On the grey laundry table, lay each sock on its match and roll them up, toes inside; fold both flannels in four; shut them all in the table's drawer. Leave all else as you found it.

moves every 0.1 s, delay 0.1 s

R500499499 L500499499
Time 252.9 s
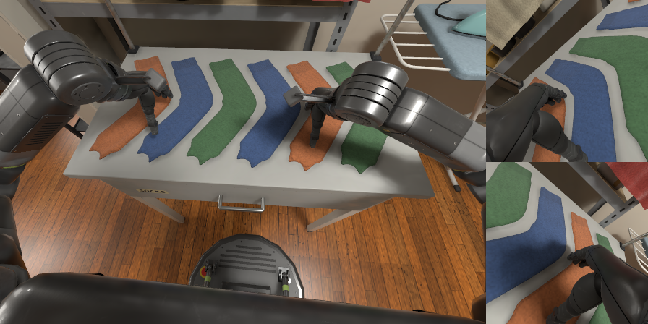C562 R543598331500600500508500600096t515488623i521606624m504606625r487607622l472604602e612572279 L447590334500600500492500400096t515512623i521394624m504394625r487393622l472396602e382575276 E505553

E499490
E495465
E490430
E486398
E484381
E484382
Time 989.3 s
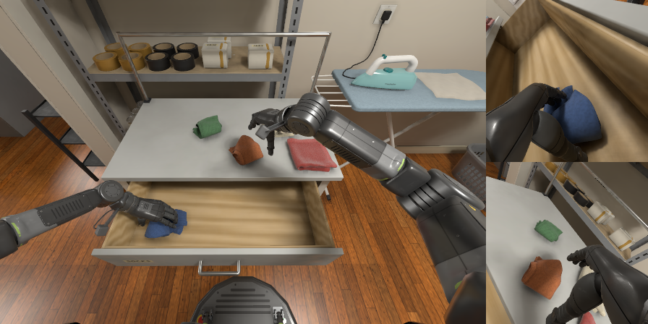C550 R514605364491598515450483585096t516488623i521604625m504606625r487607621l472604603e597584299 L421675319494600500400494499096t515512623i521395624m504395626r487394621l472397603e376582263 E500549

L503498499
L502493499
L501487499
L501482499
L501479499
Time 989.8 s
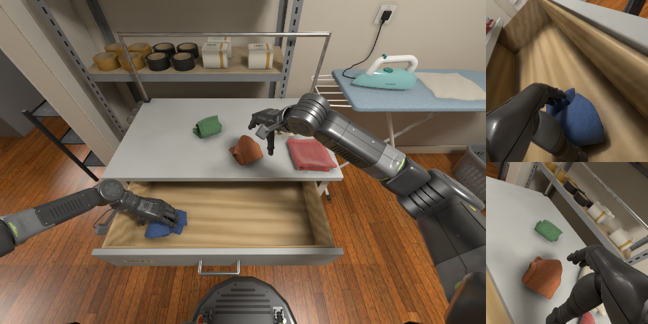C550 R514605364491598515450483585096t516488623i521604625m504606625r487607621l472604603e597584298 L422672319494600500400494499096t515512623i521395624m504395626r487394621l472397603e376581263 E500549

L502477500
L502475500
L503474499500499500500
L503473499500498499500
L504473500500496499500e493485495
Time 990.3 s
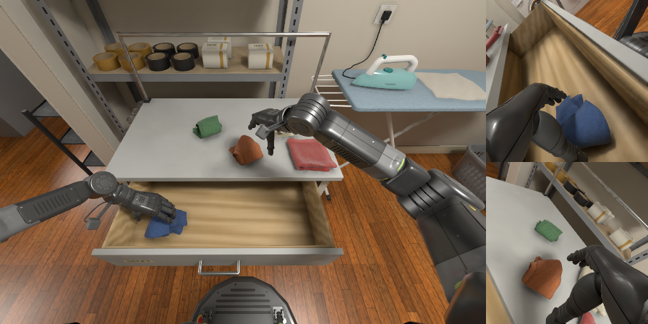C550 R514605364491598515450483585096t516488623i521604625m504606625r487607621l472604603e597584298 L422661319494600500400494499096t515512623i521395624m504395626r487394621l472397603e373576261 E500549

L505473500500494499500e493484495
L507472501501493499500
L509472502501492498500
L510473503500492498500
L511474504500492498500
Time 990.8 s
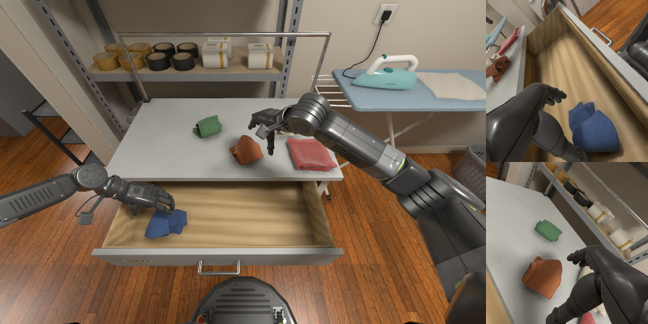C550 R514605364491598515450483585096t516488623i521604625m504606625r487607621l472604603e597583299 L425648320497600500401497488096t515512623i521395624m504395626r487394621l472397603e370569258 E500549

L511475504500493499500
L512476504500494499500
L512479504500494499500
L512480504500494499500
L511483503500495499500
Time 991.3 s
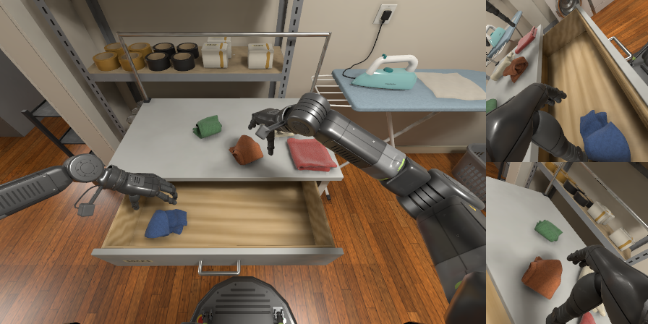C550 R514605364491598515450483585096t516488623i521604625m504606625r487607621l472604603e597583299 L430638322499600500403499477096t515512623i521395624m504395626r487394621l472397603e369566257 E500549

L509485503500496499500
L506491501
hold
hold
hold
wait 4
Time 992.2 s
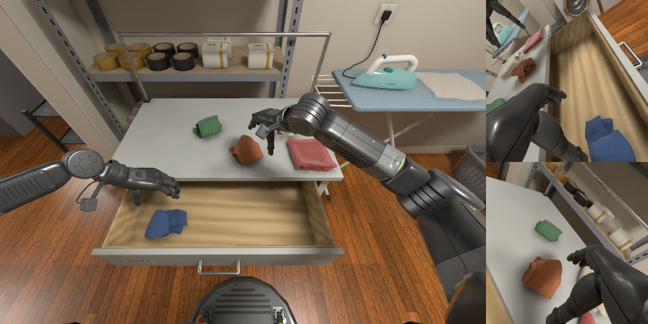C550 R514605364491598515450483585096t516488623i521604625m504606625r487607621l472604603e597583299 L433633323500600500404500472096t515512623i521395624m504394626r487394621l472397603e369565257 E500549

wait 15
Lm500499500
hold
Li500499500
hold
Lr500499500
hold
hold
hold
hold
L499502499500501501500
L497506499500503502500
L495510499500505503500
L494512499500505503500
L494514498500506503500
L493515497500506504500
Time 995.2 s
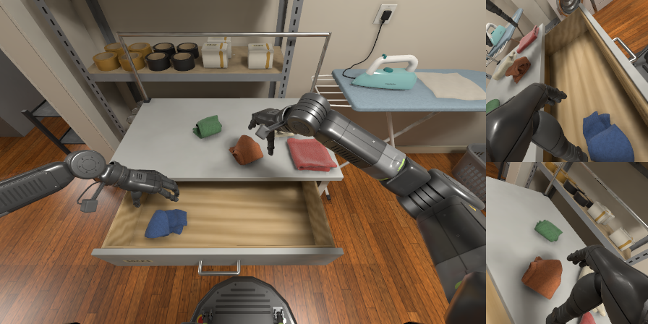C550 R514605364491598515450483585096t516488623i521604625m504606625r487607621l472604603e597583299 L431637323497600500403497477096t515512623i521395625m504394626r487393621l472397603e369566258 E500549

L493515498500507504500
L493516499500507505500
L494518499499508505500
L495519498499508505500
L496519498499508505500
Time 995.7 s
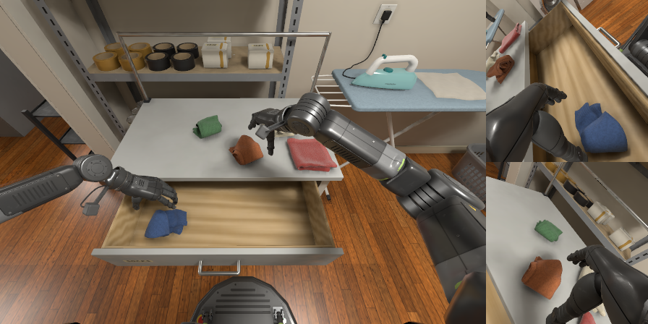C550 R514605364491598515450483585096t516488623i521604625m504606625r487607621l472604603e597583299 L427645323490599500401490489096t515512623i521395625m504394626r487393621l472397603e371569261 E500549

L497519498500508505500
L498519499500507505500e506506510
L499520499500507504500e506506510
L500520499500504503500
L501520499500502503500
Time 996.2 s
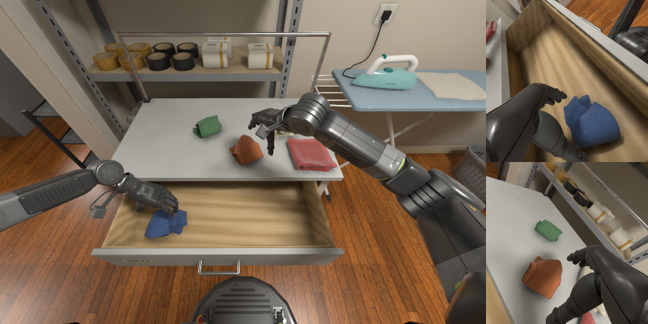C550 R514604364491598515450483585096t516488623i521604625m504606625r487607621l472604603e597583299 L425655322482598500402482501096t515512623i521396625m504394626r487393621l472397603e374573265 E500549

L501519499
L501519499501500502500
L501518499501500502500
L501517499
L501516499500500502500
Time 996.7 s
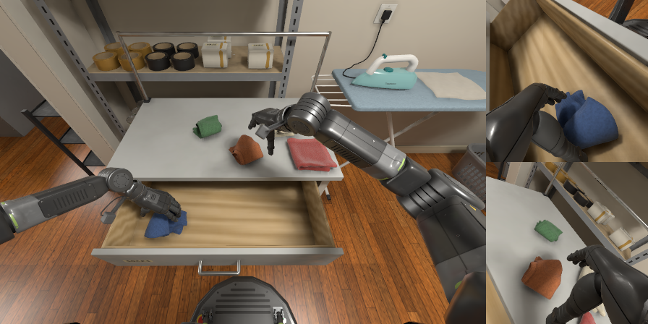C550 R514604364491598515450483585096t516488623i521604625m504606625r487607621l472604603e597583299 L425665322479598501402479503096t515512623i521396625m504394626r487393621l472397603e376577267 E500549

L501514499
L502512499
L501510499500500501500
L500506499
hold
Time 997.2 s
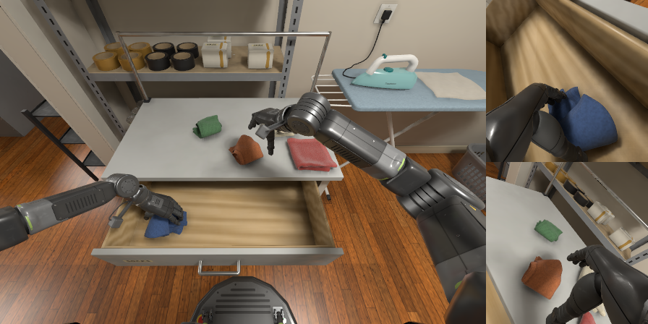C550 R514604364491598515450483585096t516488623i521604625m504606625r487607621l472604603e597583298 L425672322477597500403477503096t515512623i521396625m504394626r487393621l472397603e378581269 E500549

hold
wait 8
Lt500498501i500501501r500502501l500501501
L502501499501500501500t500489502i500506501m500506500r500508501l500505503
L504502499501500502500t500484501i500512501m500511500r500513500l500509505
L505501499500500502500i500513500m500511500r500511500l500508504
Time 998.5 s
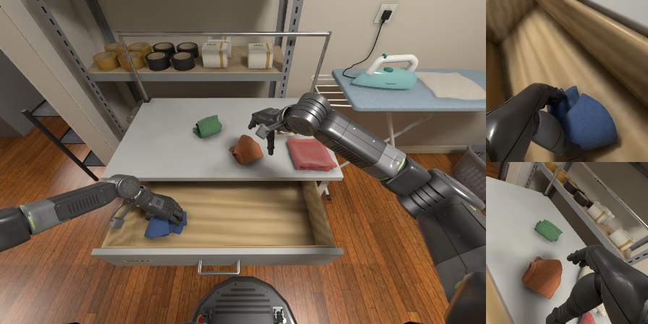C550 R514604364491598515450483585096t516488623i521604625m504606625r487607621l472604603e597583299 L425673322476597501403476503091t515505625i520400626m504398625r487399622l472400605e379581269 E500549

L505499500500500502500t500491500i501510500m500512500r500511500l500510504
L505499499500500502500i501503500m500511500r500505500l500505502
L505499499500500503500t500496500i500504500m500505500r500505500l500504501
L505499499500500503500t500499500i499500500m500499500r500505500l500503500
L505499499500500503500t500494500i500502500m500499500r500505500l500503500
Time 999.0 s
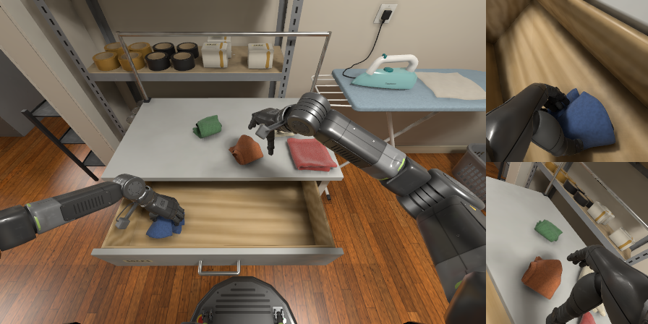C550 R514604364491598515450483585096t516488623i521604625m504606625r487607621l472604603e597583298 L427673322472596501404472503065t515493625i521413626m504413625r487412622l472412610e380582270 E500549

L505499499t500499500m500502500r500501500l500499500
L505499499501500503500t500496500i500502500m500502500r500503500l500502500
L505499499501500503500t500502500m500502500r500499500l500499500
L506499499500500503500
L505499499500500503500
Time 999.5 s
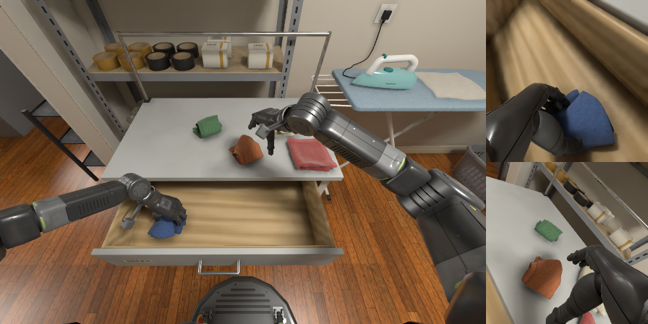C550 R514604364491598515450483585096t516488623i521604625m504606625r487607621l472604603e597583299 L429673322468595501405468503062t515491625i521415626m504414625r488415622l472413610e381582272 E500549

L505499499500500504500
L504499499500500504500
L504499499
hold
hold
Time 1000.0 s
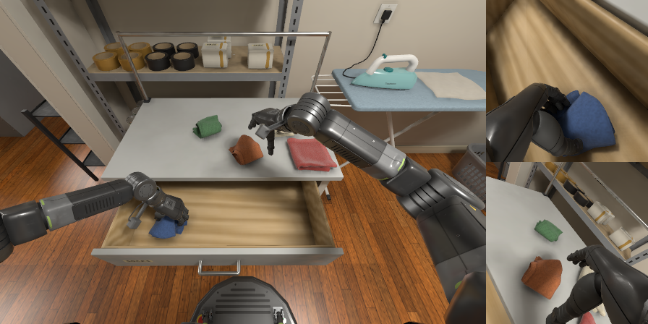C550 R514604364491598515450483585096t516488623i521604625m504606625r487607621l472604603e597583298 L431673322463593501407463503062t515492625i521415626m504415625r487414622l472412609e382582274 E500549

hold
hold
hold
hold
hold
hold
hold
hold
hold
hold
hold
hold
Lm500499500
hold
hold
hold
hold
hold
hold
hold
hold
hold
hold
Lm500499500
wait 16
L499497499500500496500
L499495499500500493500
L498495500500500494500
hold
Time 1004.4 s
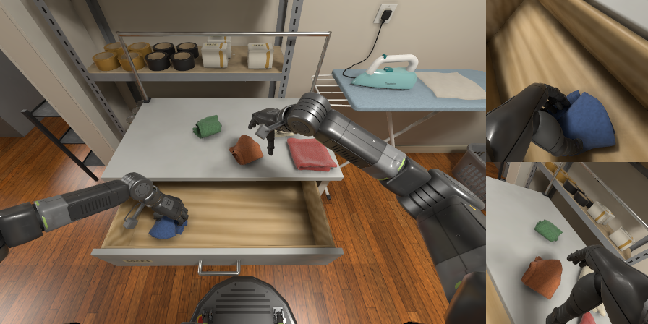C550 R514604364491598515450483585096t516488623i521604625m504606625r487607621l472604603e597583298 L431673322469595501405469503063t515492625i521415626m504414625r487414622l472412609e381582272 E500549

Lm500501500
hold
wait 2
L501499499500500499500t500505500i500494500m500494500r500494500l501496499
L502499499500500498500t500508500i500491500m500491500r500491500l500494498
L503499499500500498500l500494498
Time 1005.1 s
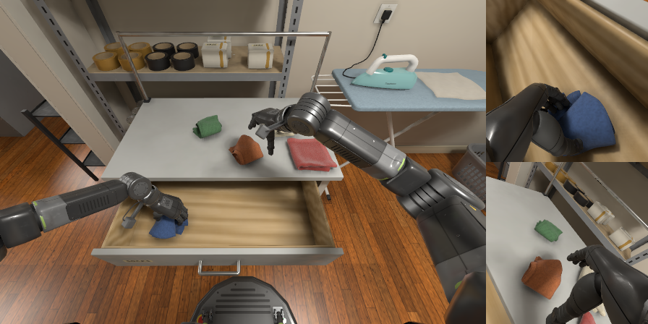C550 R514604364491598515450483585096t516488623i521604625m504606625r487607621l472604603e597583298 L431672322470595501405470503065t515493625i521413626m504413625r487413622l472411609e381582272 E500549

L504499499500500498500
L504499499l500497499
L504500499
L504501499501500503500
L503502499501500505500e504498507
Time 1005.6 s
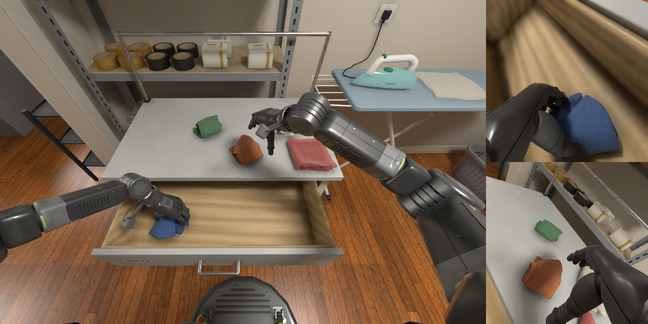C550 R514604364491598515450483585096t516488623i521604625m504606625r487607621l472604603e597583298 L432673322473596501404473503079t515500625i521406626m504406625r487405622l472405607e381582272 E500549

L503501499
L501500499500500502500
hold
L500499499
hold
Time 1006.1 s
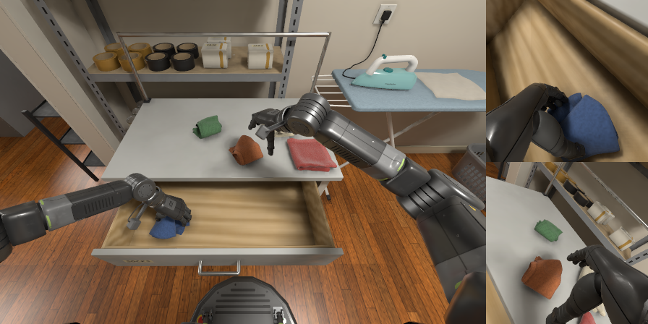C550 R514605364491598515450483585096t516488623i521604625m504606625r487607621l472604603e597584298 L433674322468595501405468503079t515501625i521406626m504406625r487405622l472405607e382582274 E500549

hold
Lt500501500i500499500m500501500
L501499499t500495500i500505500m500506500r500506500l500505502
L502499499500500501500t500489500i500511500m500512500r500511500l500511502
L504499499500500502500m500512500r500512500l500511502
L505499499500500503500t500490500i500510500m500510500r500511500l500505500
L505499499500500503500t500491500i500504500m500505500r500505500l500504500
